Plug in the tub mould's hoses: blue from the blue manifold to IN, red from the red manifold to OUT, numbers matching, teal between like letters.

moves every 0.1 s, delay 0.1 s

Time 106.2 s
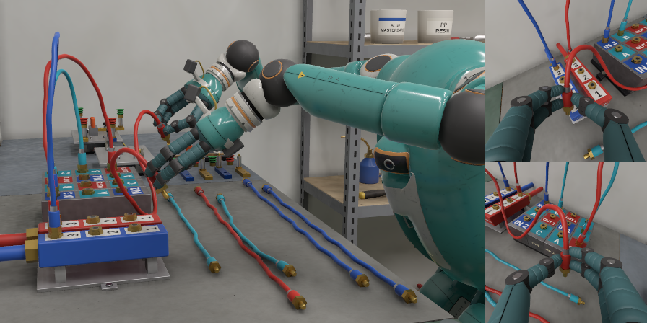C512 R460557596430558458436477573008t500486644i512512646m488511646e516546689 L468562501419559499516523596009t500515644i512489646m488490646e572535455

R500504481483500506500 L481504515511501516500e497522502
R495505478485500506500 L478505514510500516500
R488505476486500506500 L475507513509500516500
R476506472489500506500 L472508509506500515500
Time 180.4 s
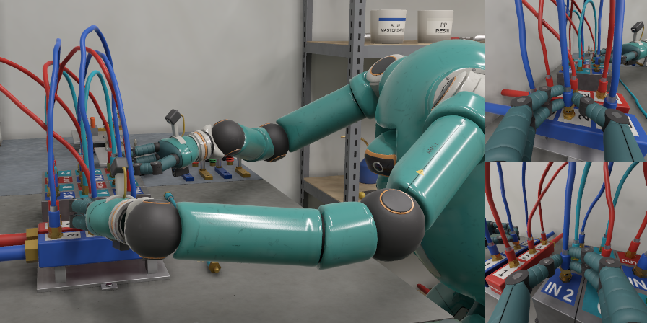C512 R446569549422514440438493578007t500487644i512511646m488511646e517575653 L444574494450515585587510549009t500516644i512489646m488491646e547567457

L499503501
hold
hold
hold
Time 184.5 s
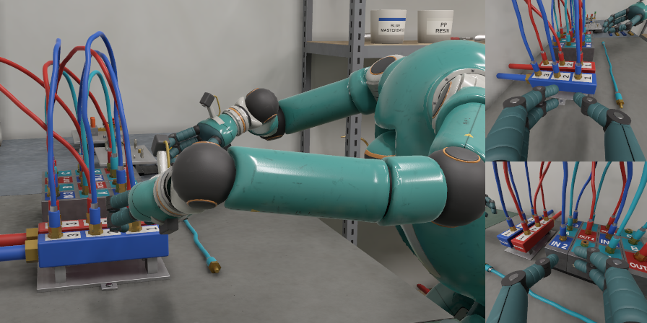C512 R468568568426540447439492579023t500480645i512520647m488520647e517563671 L466571474457547577589513543022t500520645i512481646m488481646e565549442

R514495531515505488500 L539496505487505497500e531465492
R511496530515506488500e496482502 L529498511488506497500e520476497
R509496529515506489500t500498500i500501500m500501500e496473501 L519498514489505498500t500503500i500498500m500498500e511481500
R507497526515506489500e495469501 L511499517490504498500e503482501
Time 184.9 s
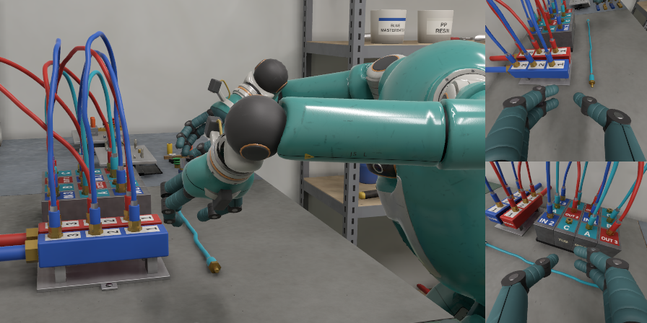C512 R475566582431562463443485581023t500480645i512520647m488520647e516552675 L484569475464564568593517533022t500520645i512481646m488481646e579534438

R505497526514506490500e496474499 L506500520491504498500e497484502
R505498523513505491500 L502500520492504499500
R504498520511505492500 L499501518493503499500
R502498511507503495500 L499500510
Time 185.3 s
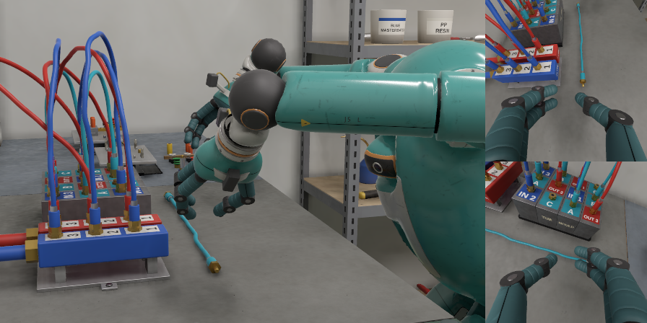C512 R478565594439578483447476581025t500478646i512521647m488521647e515541675 L487569483470574560595519524026t500522645i512479646m488480646e579527439

L500500503
L500500500
hold
hold
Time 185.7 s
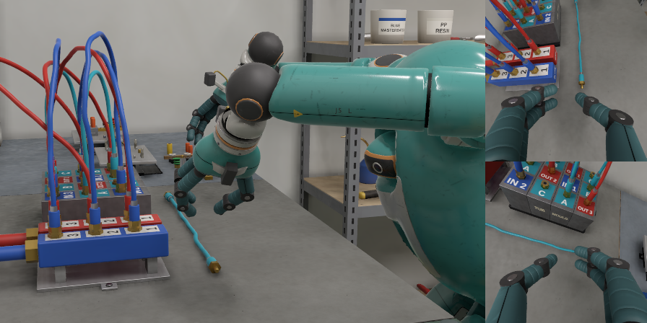C512 R478565597442581490448473581025t500478646i512521647m488521647e514539674 L487569486471576558596519523026t500522645i512479646m488479646e577526439

hold
hold
R499500500 L500499500
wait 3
B500499502
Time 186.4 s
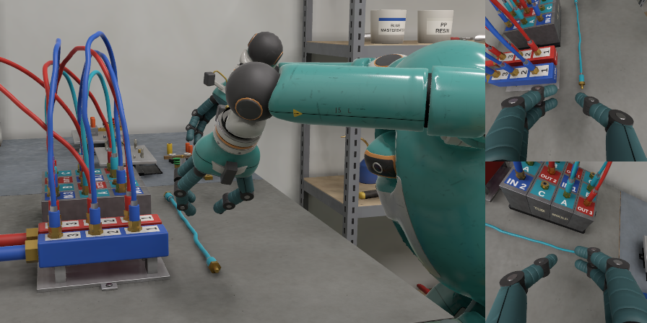C512 R478565597442581490448473581025t500478646i512521647m488521647e514539674 L487569486471576558595519523026t500522645i512479646m488479646e577526439

B500496506
B499491513
B499485521
B499481528
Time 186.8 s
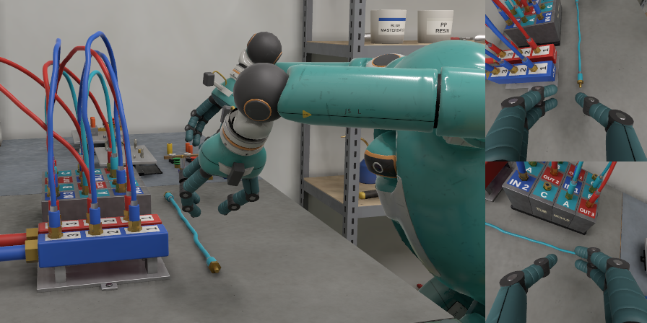C512 R478565596443581488445473579025t500478646i512521647m488521647e511539674 L490569485469576557595519526026t500522645i512479646m488479646e583526442

B499477533
B499474538
B499470543
B499467548
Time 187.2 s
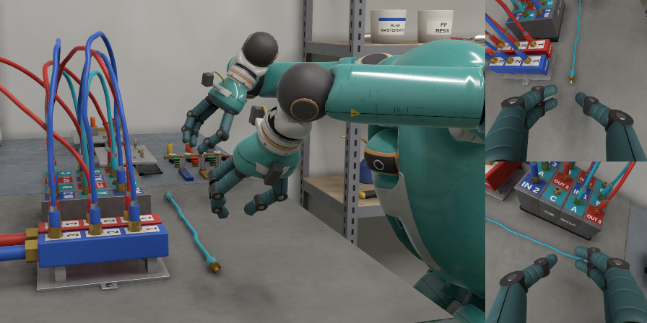C512 R476565592444581482438473573025t500478646i512521647m488521647e503539674 L500569483463576554592519535026t500522645i512479646m488479646e594526448

B500465551
B500464553
B499464554
B499464554
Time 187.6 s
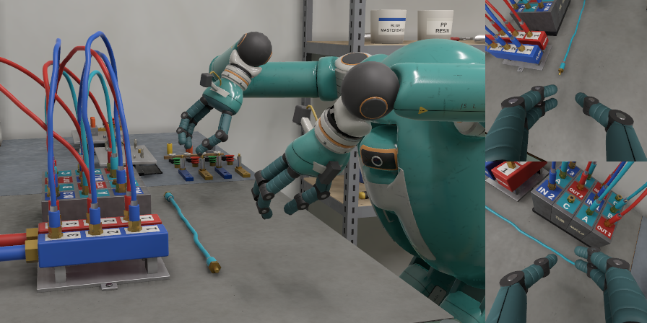C512 R475565587448581474427473563025t500478646i512521647m488521647e489539672 L516569483455576547585519549026t500522645i512479646m488479646e613526463

L500500500 B499464553
B499465551
B500467548
B500469545
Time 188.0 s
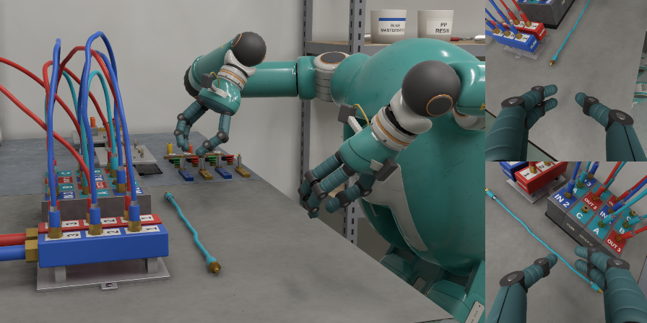C512 R475565582453581465418473550025t500478646i512521647m488521647e475539667 L531569486448576540576519562026t500522645i512479646m488479646e631527481

B499472541
B499476536
B499480530
B499484524
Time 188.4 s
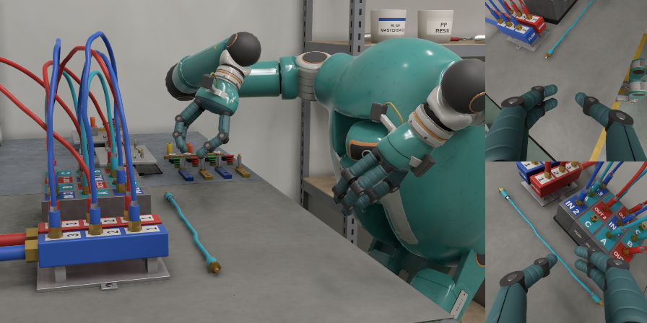C512 R475564578457581460412473540025t500478646i512521647m488521647e464539662 L543569489444576533568519571026t500522645i512479646m488479646e643527497

B499488517
B500493510
hold
hold
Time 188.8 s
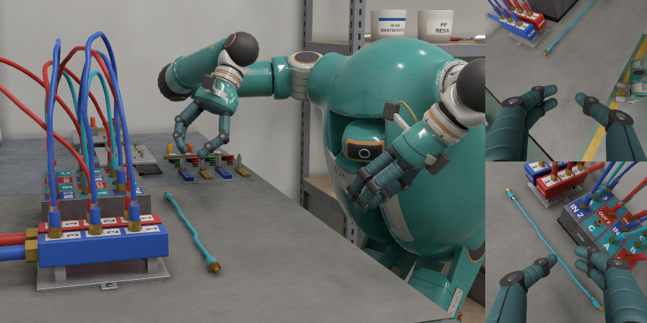C512 R475565576459581458411473536025t500478646i512521647m488521647e460539660 L547569491442576530564519574026t500522645i512479646m488479646e648527505

hold
hold
hold
hold
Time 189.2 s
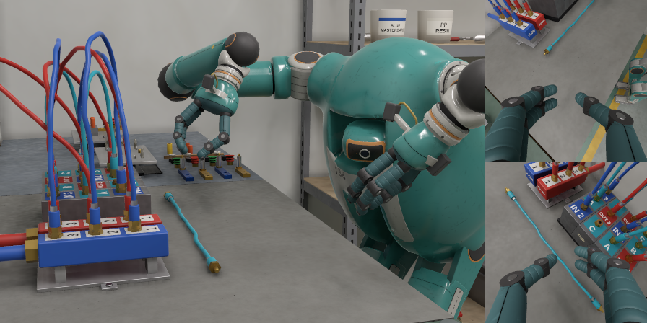C512 R475565576459581458411473536025t500478646i512521647m488521647e460539660 L547569490443576531565519574026t500522645i512479646m488479646e648527505

hold
R496500511506501500500 L489501508498502498500
R492500522512503500500e499483506 L477502518495503495500
R488500527515503499500e499472510 L467502523493504493500e465528485
R487501528517502498500e500468513 L461503524492505492500
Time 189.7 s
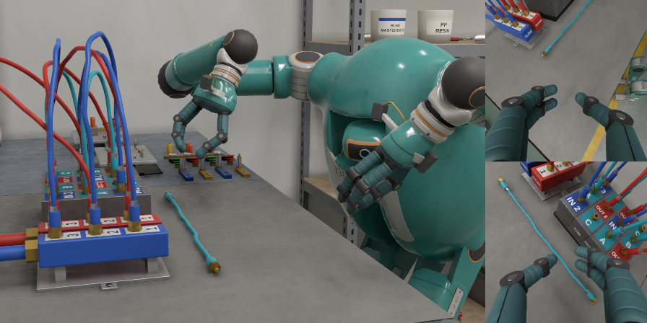C512 R474565581458584466411470535025t500478646i512521647m488521647e460536661 L542569494446579529567519572026t500522645i512479646m488479646e643530503

R487505528519499497500e501471514 L455504524491505491500
R486507528518497496500e502480512 L451504523489506491500
R487511527517494495500e501489513 L450507521488506490500
R487513526516491494500e501490515 L452509519488506489500
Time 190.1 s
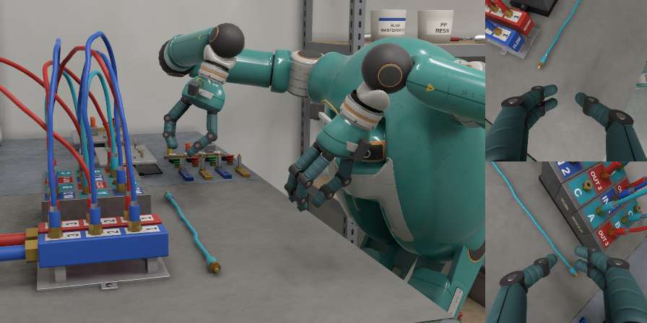C512 R468567594462592490410466526025t500478646i512521647m488521647e460524667 L524572504460589522575519563026t500522645i512479646m488479646e619541496

R488514523514489492500e501494515 L456510515487507488500
R489516521512488491500 L460513511487507488500
R490518519510487491500 L464513508487507489500
R492520518508487491500 L468516506488507489500
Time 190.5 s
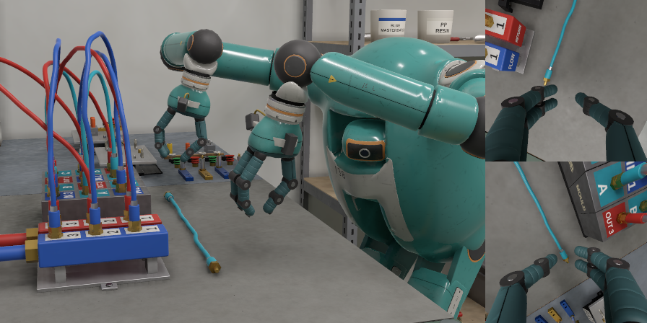C512 R463574606475597506403475501025t500478646i512521647m488521647e460523675 L503578511480598506586514550026t500522645i512479646m488479646e582541502

R493517515507487491500 L472514503488507489500
R494516512506487491500 L477514502489506490500
R495514509504489492500 L483512501491504492500
R496510506502492494500 L488509499493503495500
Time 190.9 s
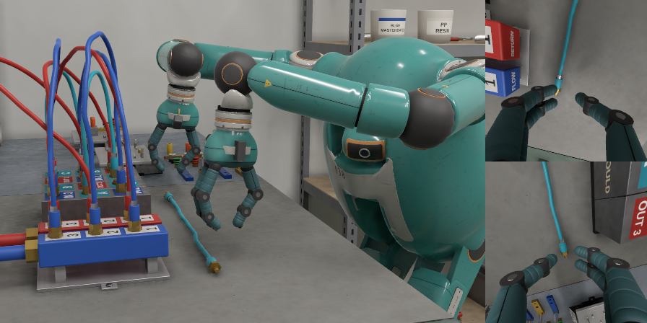C512 R460581612485598511402488482025t500478646i512521647m488521647e460526679 L493583512495600492591508540026t500522645i512479646m488479646e568540509

R498506504501495497500 L493505499496502497500
R499503502501497498500 L496502500498501498500
L498501500
hold
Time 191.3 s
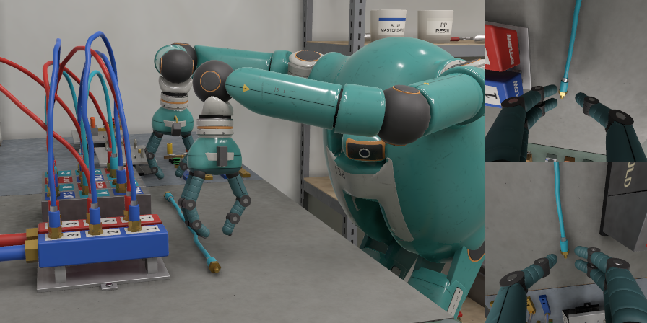C512 R459584614491599513404494474025t500478646i512521647m488521647e460527680 L489586512501599485593505536026t500522645i512479646m488479646e562539513

hold
hold
hold
hold
R500509501500499500500 L500509497500505500500
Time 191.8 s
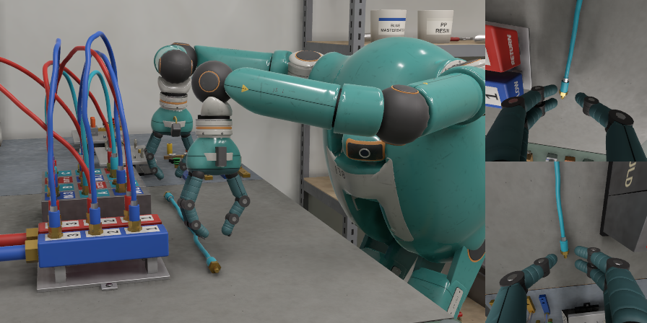C512 R459584614491599513404495473025t500478646i512521647m488521647e460527680 L489586511501599484593505536026t500522645i512479646m488479646e562539513

R500517502500498500500 L499518493500509500500
R500520501500498500500 L499522493500509500500
R500519500 L499520496500506500500
R501518501 L500519498
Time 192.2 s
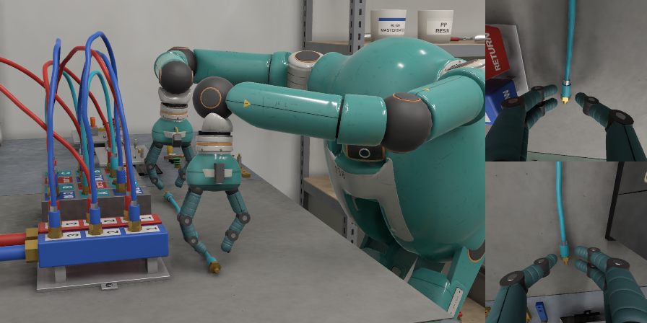C512 R459592614491599513404495471025t500478646i512521647m488521647e460531681 L488594509499599485597505525026t500522645i512479646m488479646e563543512

R501516501 L499516499
R500513500 L500513500
R500510499 L500510501
R500506500 L500510501t500500501
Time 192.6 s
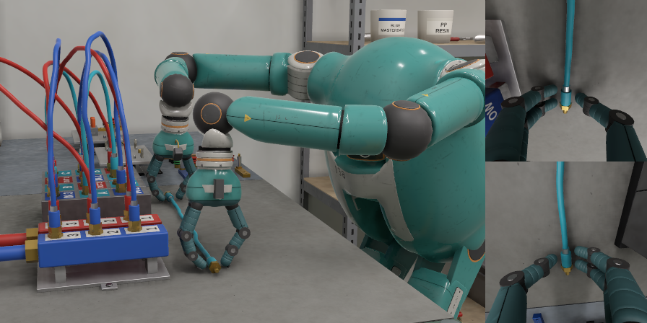C512 R460597614491599513404495471025t500478645i512521647m488521647e460533681 L489598509499599484597505525026t500522644i512479646m488479646e563545513

R499504500t500504501i500495500m500495500 L499510500t500497500i500504499m500504499
Rt500504501i500494500 Lt500486495i500513496m500513496
Rm500494500 Lt500474488i500522491m500522491
Rt500505500i500494500m500494500 Lt500470484i500525490m500524489
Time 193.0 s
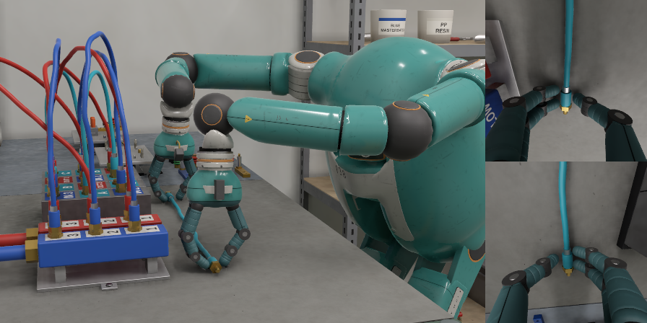C512 R460597614491599513404495471018t500481646i512516647m488516647e460534681 L488599509499599484597505525011t500514642i512485643m488487644e563546513

Rt500505500i500494500m500494500 Lt500475486
Rt500505500i500494500m500494500 Lm500522490
Rt500500499i500494500m500499500 Lt500475486i500522491
Rt500507497i500494497m500494497
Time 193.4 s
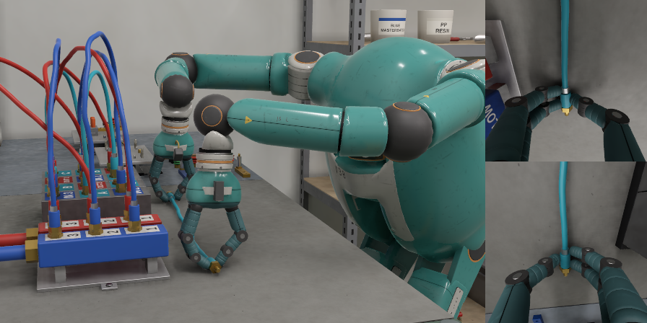C512 R460597614491599512404495471012t500483646i512512647m488513648e460533681 L488599509498599484597506525009t500513641i512486643m488487644e563546513

Rt500521490i500485493m500484492
Rt500533482i500477488m500475487
R499503500t500535479i500474486m500473486 L501506500
R499499500m500473485 L501503501
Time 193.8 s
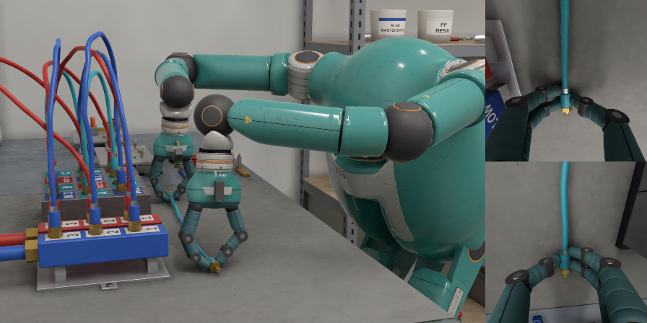C512 R460598614491599512404494471008t500486645i512511646m488511646e460534681 L488599509498599484597506525009t500513641i512486643m488487644e563546513

R500494499 L501498501
R500488498t500530482i500475487m500475487 L500492502
R501485498t500525486i500480490m500479490 L499487503t500477488i500521491m500520490
R501490499t500524488i500481491m500480491 L500489503t500482492i500517493m500516493
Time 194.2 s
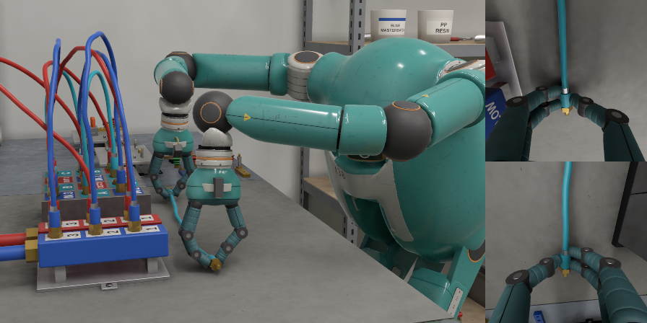C512 R460594614491599513404495471008t500486644i512511646m488511646e460533680 L488597509499599484597505525009t500512642i512486644m488487644e563545513

Lt500484493i500515494m500514494
hold
hold
R497490500496500499500e501492508 L499490503499496504500t500482492i500516494m500515494
